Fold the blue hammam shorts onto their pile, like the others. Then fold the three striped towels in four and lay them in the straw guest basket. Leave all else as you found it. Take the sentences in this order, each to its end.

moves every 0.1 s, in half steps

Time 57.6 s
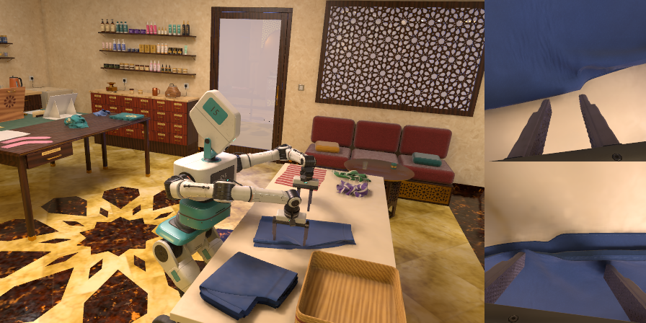C517 R566704615507595530402500522128e489629578 L590689674500600500402500521046e569632746

R500502493
R500500497
hold
hold
R499500496
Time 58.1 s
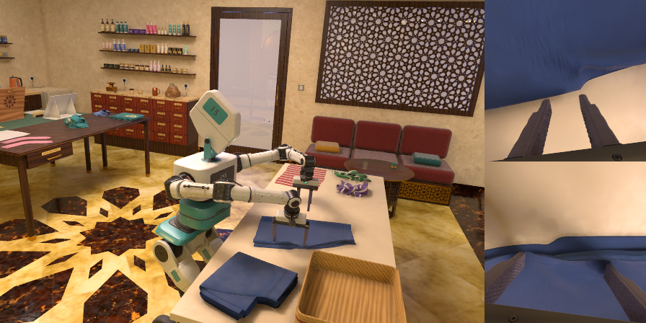C517 R566704614507595530402500522128e488629578 L590689674500600500402500521046e569632746

R498500490
R496500483
R495500479
R495502476e493496493
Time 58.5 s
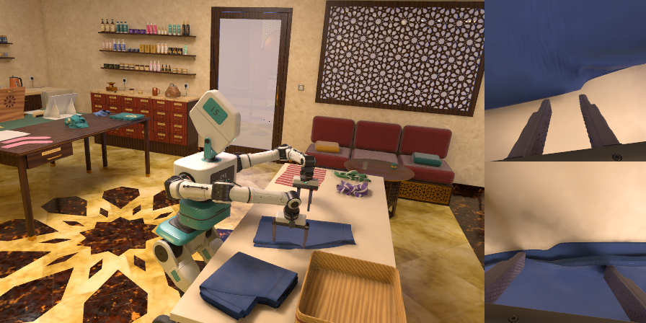C517 R565704611507595530402500522128e487630576 L590689674500600500402500521046e569632746

R495502476
R495500476
R495500476
R496500481
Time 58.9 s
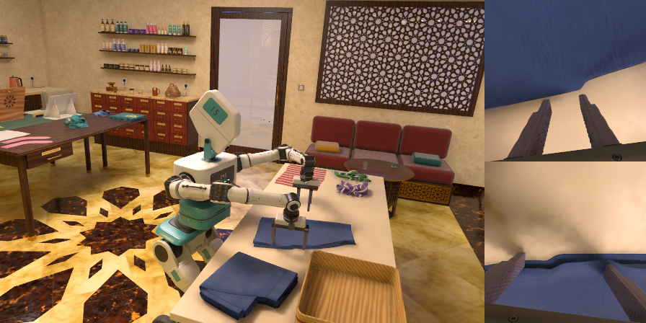C517 R564704606507595530402500522128e486629575 L590689674500600500402500521046e569632746

R496500488
R498500494
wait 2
R500500500
R500498500500500500496
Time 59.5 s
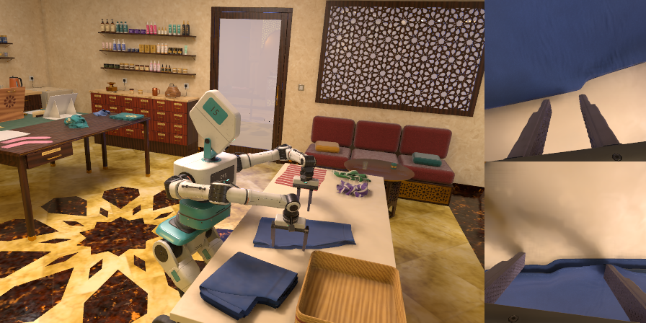C517 R563704604507595530402500522128e485629574 L590689674500600500402500521046e569632746

R503488498
R508476497
R512468496
R514466500498500501500
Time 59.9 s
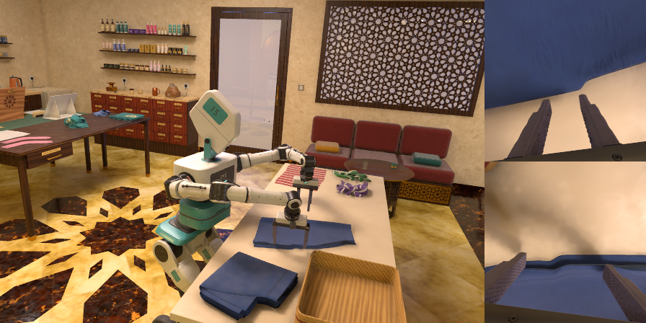C517 R565700603507595530402500522124e486628575 L590689674500600500402500521046e569632746

R520472503496500501496
R524480513491500501500
R531486522490500502496
R534490530490500502500
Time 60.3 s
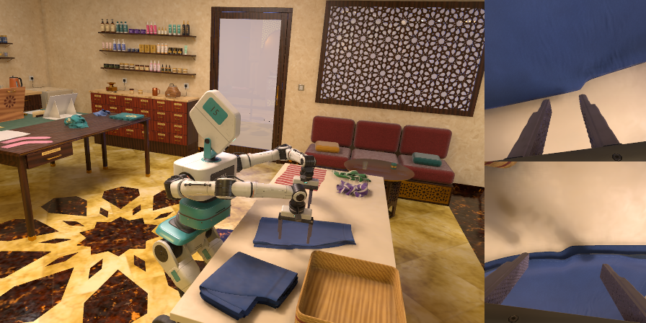C517 R570695606505597525402500522116e492627583 L590689674500600500402500521046e569632746

R531494530491500501496
R525498524493500500500
R512500514497500500496
hold
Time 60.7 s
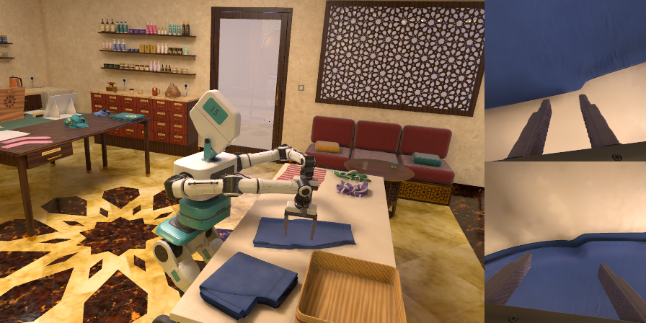C517 R575694611504598520402500521108e497628592 L590689674500600500402500521046e569632746

R500500500500500500496
hold
R500500500500500500496
hold
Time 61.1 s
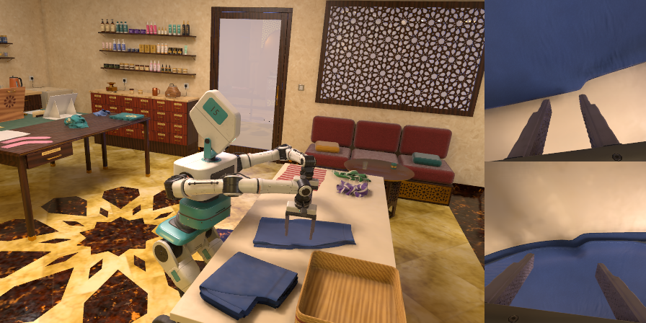C517 R575694611504598520402500522100e497628592 L590689674500600500402500521046e569632746

R500500500500500500496
hold
R500500500500500500496
hold
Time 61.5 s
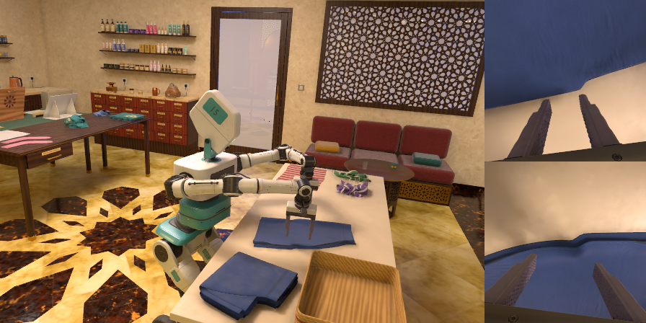C517 R575694611504598520402500522092e497628592 L590689674500600500402500521046e569632746

R500500500500500500496
hold
R500500500500500500496
hold
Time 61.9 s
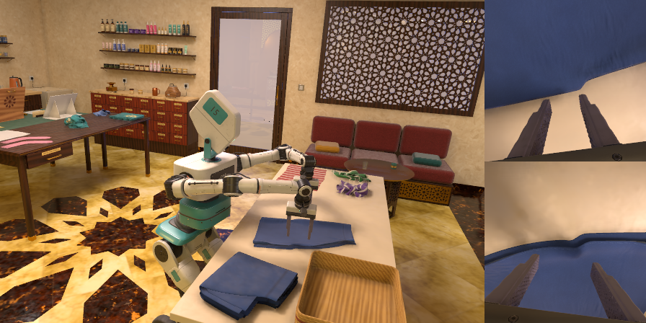C517 R575694611504598520402500522084e497628592 L590689674500600500402500521046e569632746

R500500500500500500496
hold
R500500500500500500496
hold
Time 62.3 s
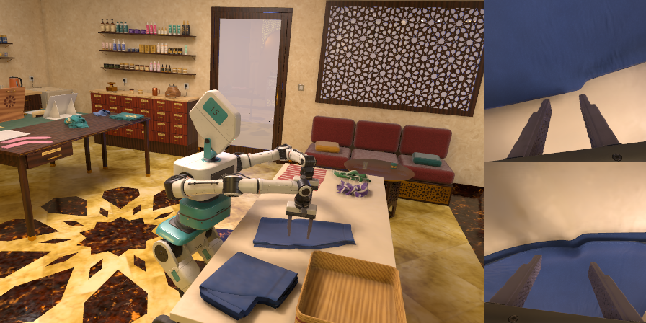C517 R575694611504598520402500522076e497628592 L590689674500600500402500521046e569632746

R500500500500500500496
hold
R500500500500500500496
hold
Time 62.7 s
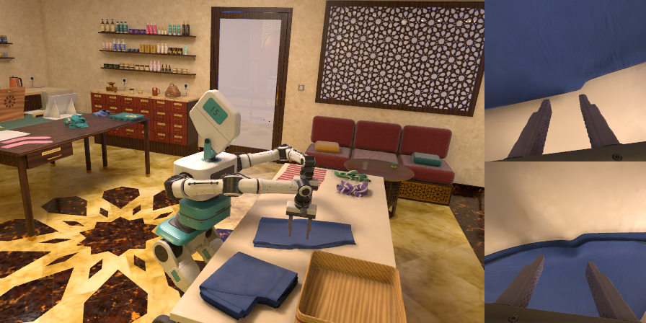C517 R575694611504598520402500522068e497628592 L590689674500600500402500521046e569632746

R500500500500500500496
hold
R500500500500500500496
hold
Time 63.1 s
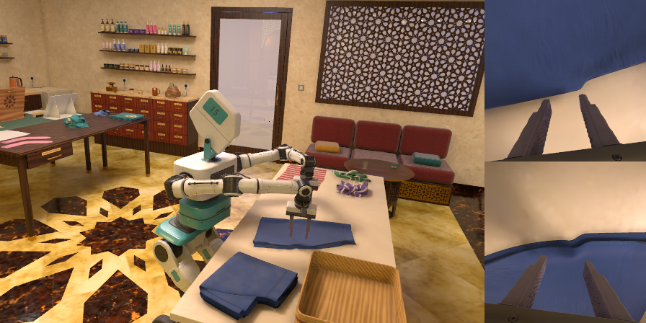C517 R575694611504598520402500522060e497628592 L590689674500600500402500521046e569632746

R500500500500500500496
hold
R500500500500500500496
hold
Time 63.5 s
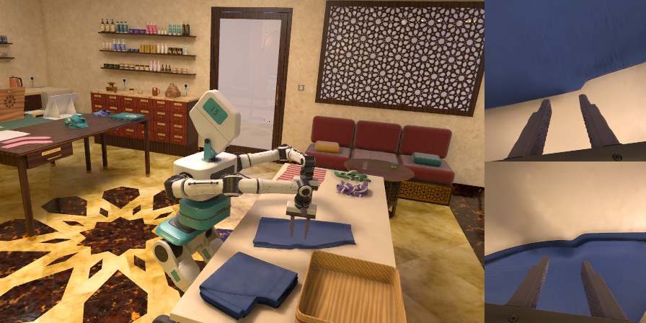C517 R575694611504598520402500522052e497628592 L590689674500600500402500521046e569632746

R500500500500500500496
hold
L500500500500500500504
R501504502 L498504497
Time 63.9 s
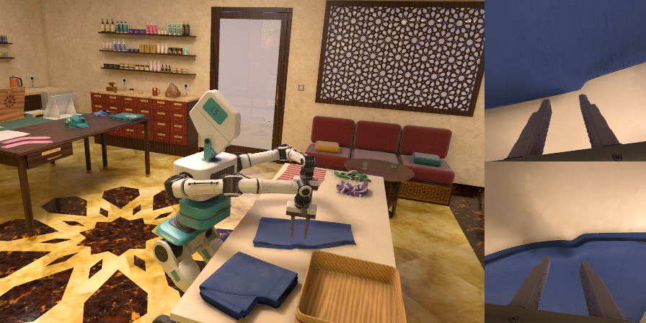C517 R575694611504598520402500522048e497628592 L590689674500600500402500521046e569632746

R503508505500498500500 L495510489
R507514507497496500500 L490520483500498500500
R509518509496496501503 L488528479500496500500
R507522507496494501500 L489532481500494500500
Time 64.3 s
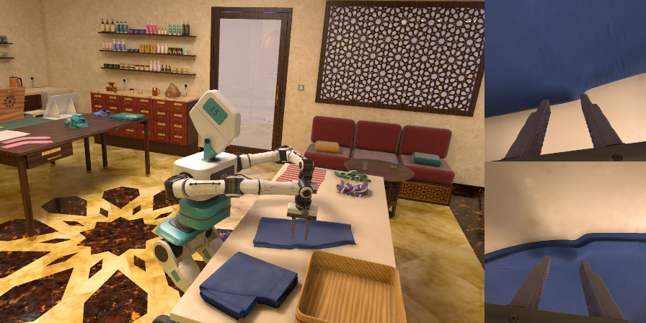C517 R577697613503598518402500519049e499629594 L587694670500600500402500519050e570633743

R505524507496494501500 L491534484500494500500
R502524503497496500500 L492536489500496500500
R501524502 L495536493
R502522499 L499532498500498500500
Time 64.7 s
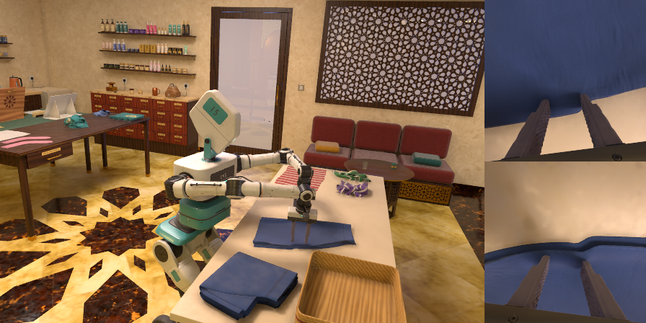C517 R577702613503599517401500516051e500632596 L586701668500600500401500517050e571636741

R500516500 L500524500
R500510500500500500497 L500516500
L500506500
R500500500
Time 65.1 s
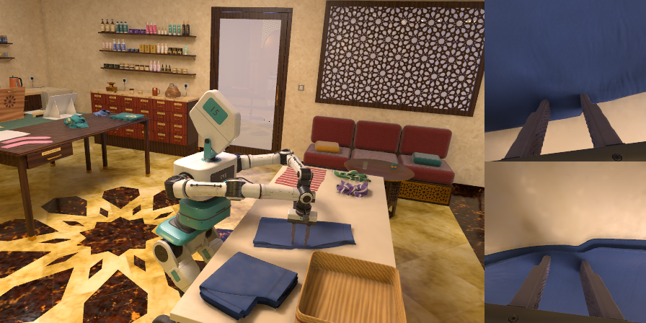C517 R577704613503599517401500516048e500633595 L586705668500600500401500516050e571638742

hold
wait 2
R500504500 L500504500
R500508500500500500503 L500508500
R500510500 L500510500
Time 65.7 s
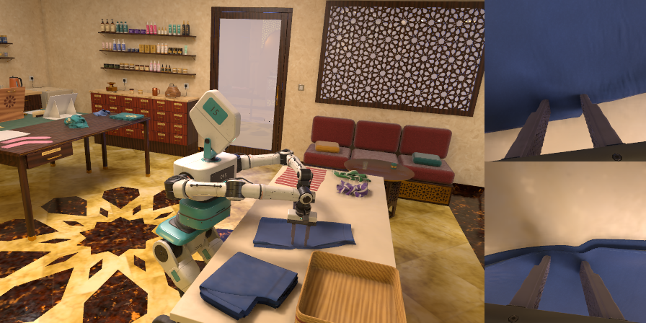C517 R577705613503599517401500516048e500634595 L586706668500600500401500516050e571638742

R500510500 L501510502
L501510502
R500508500501500502497
hold
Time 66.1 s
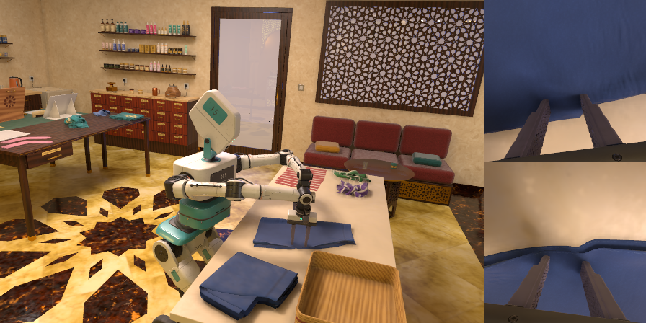C517 R577705613503598517401500516049e500634595 L586706668500600500401500516050e571639742

hold
hold
hold
R500508500500500500497 L501508502500500500497
R500508500500500500496 L501508502500500500496
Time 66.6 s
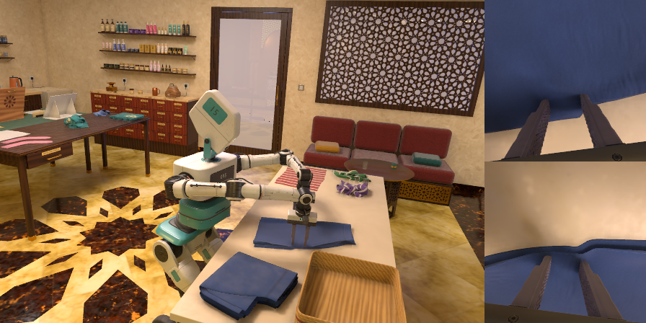C517 R577705613503598517401500516044e500634595 L586706668500600500401500516049e571639742

L501508502501500502508
R500508500500500500497 L501508502501500502497
hold
R500508500498500501497
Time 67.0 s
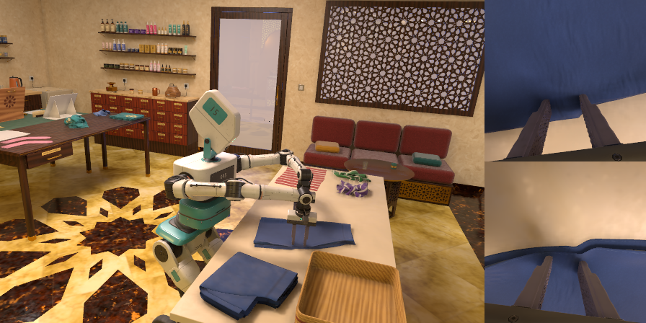C517 R577705613503598517401500516042e500634595 L586706668500600500401500516047e571639742

L501508502500500500508
R500506500500500500497 L501508502500500500497
hold
R502508499500500500497
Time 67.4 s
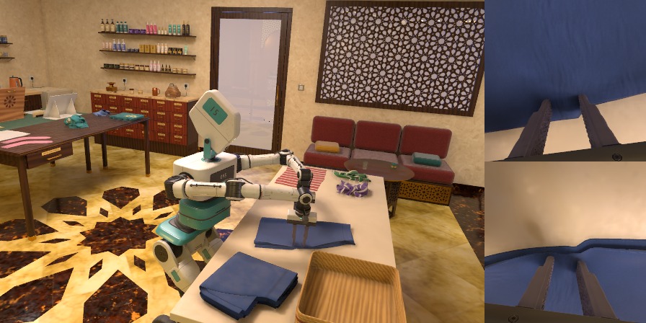C517 R577705613503599517401500517034e500634595 L586706668500600499401500516044e571639742

hold
R500508500501500502497 L500508500501500502497
hold
R501508502500500500497 L501508502500500500497
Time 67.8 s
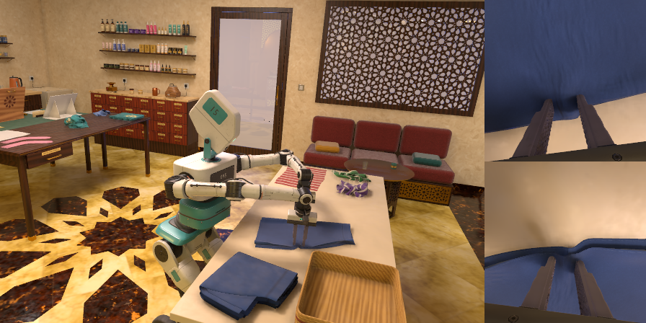C517 R577705613503598517401500517029e500634595 L586706668500600500401500516036e571639742

hold
R500508500500498500497 L498508501500500500497
Le499492498
R500508500500500500497 L501508502503500500497
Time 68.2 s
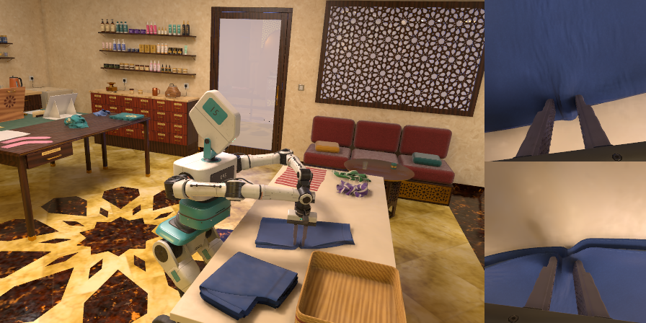C517 R577705613503598517401500516026e500634595 L586706668500600499401500516034e571638742

hold
R502508499501500502497 L501508502500500500497
hold
R500508500500500500497 L501508502501500502497
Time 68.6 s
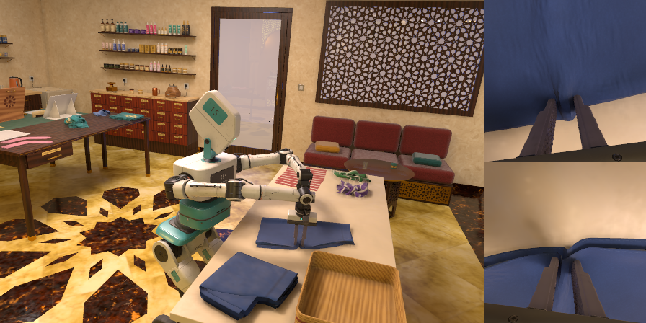C517 R577705613503598518401500516019e500635595 L586706668500600500401500516026e571637742

R500508500
R500508500498500501497 L500508500500500500497
hold
R500508500500500500497 L501508502500500500497
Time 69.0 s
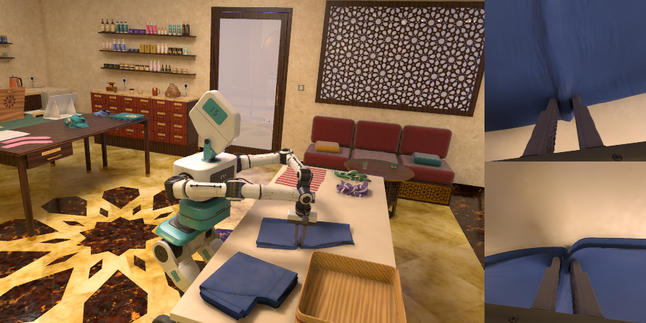C517 R577705613503599517401500516015e500634595 L586706668500600499401500516022e571637742

hold
R502508499500500500497 L500508500501500502497
hold
L500508500501500502497
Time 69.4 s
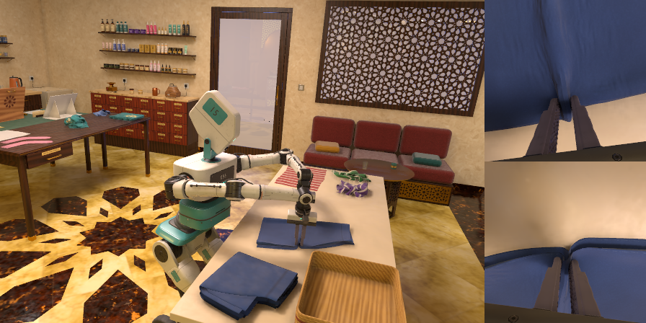C517 R577705613503598517401501516014e500634595 L586706668500600500401500516020e571637742

hold
L500510503500500500497
hold
hold
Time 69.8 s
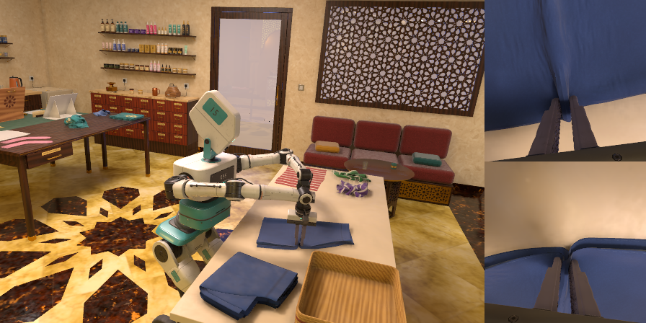C517 R577705613503598517401501516014e500634595 L586706668500600499401500516016e571637742

L501508502501500502497
hold
hold
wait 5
R500508500498500501495 L500510500502502499495
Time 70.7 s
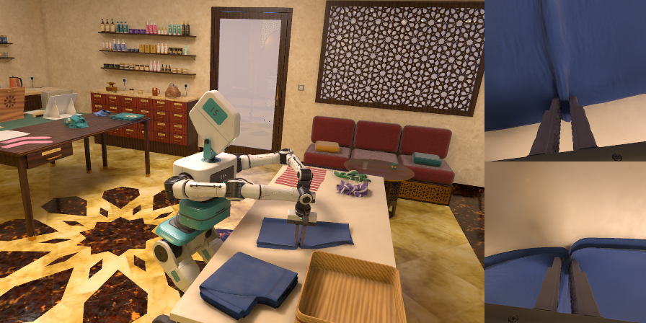C517 R577705613503598517401500516014e500634595 L586706668500600500401500516015e571637742

hold
R502508499501500502495 L501508502501500502495
hold
R500508500500500500496 L501510502500500500495
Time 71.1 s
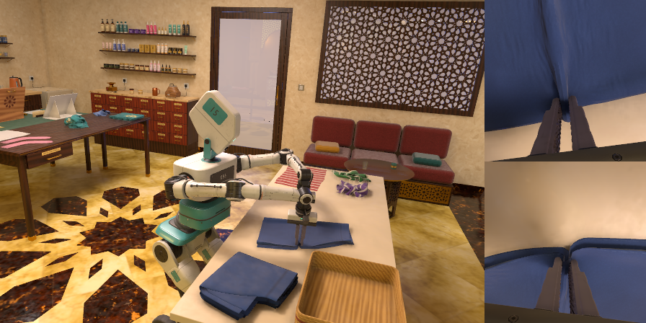C517 R577705613503598518401500516011e501635596 L586706668500600500401500516013e571637742

hold
R499508498498500501496
R499508498498500501504 L500508500501500502500
hold
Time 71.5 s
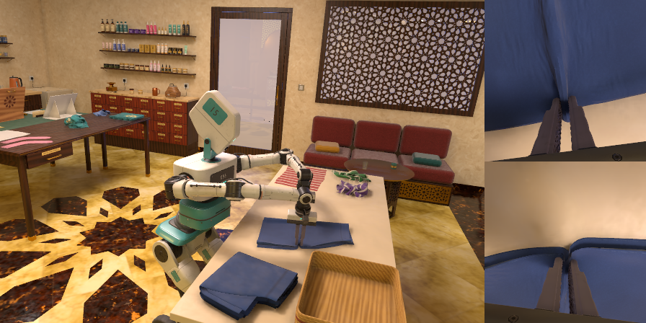C517 R577705613504598517401501516011e500634595 L586706668500600500401500516013e571637742

hold
hold
R500496500 L501496502
R499482498 L501482502
R500466497e501480509 L501466502
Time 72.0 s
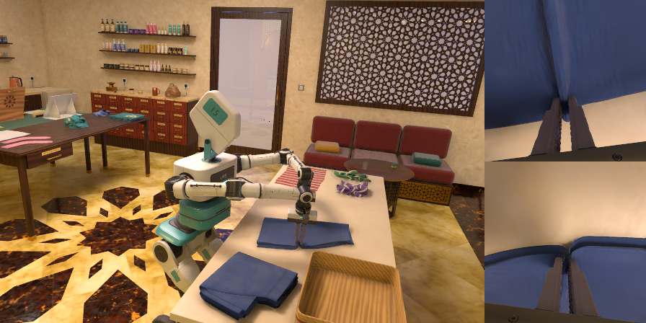C517 R577704613503599517401500516010e500633595 L586704668500600500401500516012e571637742

R499454498e501476509 L498454501
R500450500500500500504e501478512 L498450501
R500452500e502478513 L500454500
R499460498 L500458500
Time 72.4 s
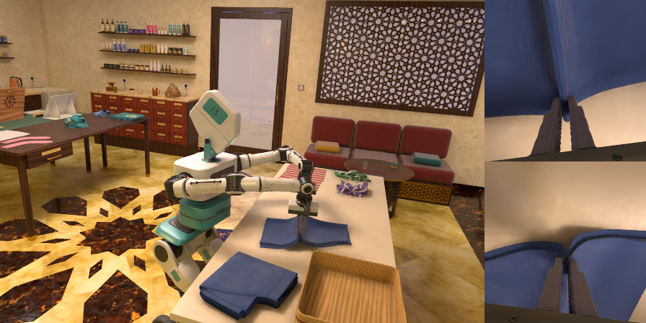C517 R577692613503598517401500516010e500628598 L586693668500600500401500516012e570633741

R499468498 L500468500
R502484499 L500484500
L500496500
R500500500
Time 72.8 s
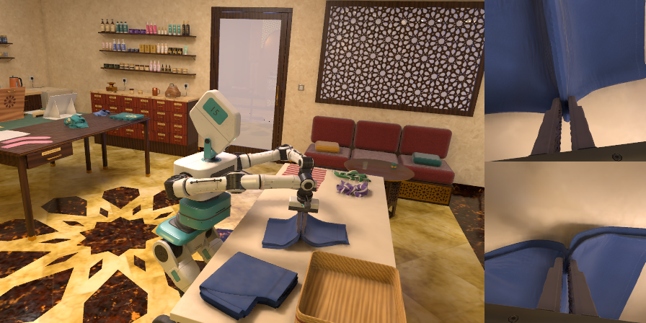C517 R577689613503598517401500516010e500627599 L586689668500600500401500516012e570631741

hold
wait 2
R500498500 L501496502
R500488500e501488502 L501486502e500488500
R500472500e501474502 L500472500e500472500
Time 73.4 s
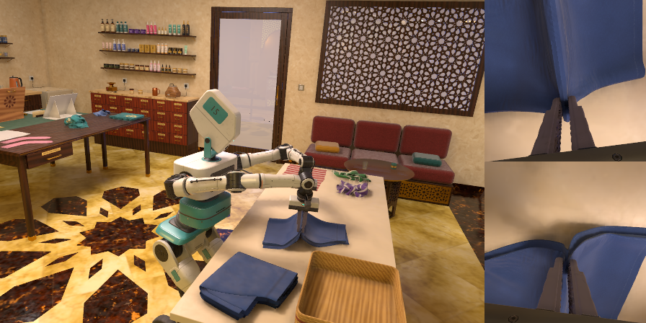C517 R577688613503598517401500516010e500626599 L586688668500600500401500516012e570630741

R499458498e501464502 L498460501e500462500
R499452498e501460504 L498454501e500460500
R500458500e502462503 L500458500e500464500
R500464500e501464502 L500462500e500464500
